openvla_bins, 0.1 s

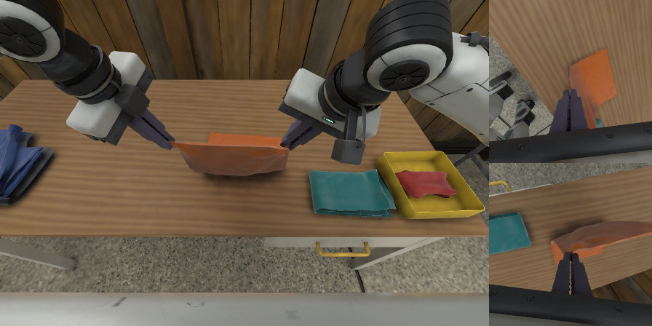R 93 -44 435, -20 23 95, -91 -41 -9, 4. L -164 -45 437, 19 36 91, 31 -90 30, 3. Base. Head 0 55. Camera 1351, 0 -58 -81

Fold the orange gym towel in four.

128 135 129 127 128 128 6 128 135 129 126 128 129 5 128 128 128 128 128
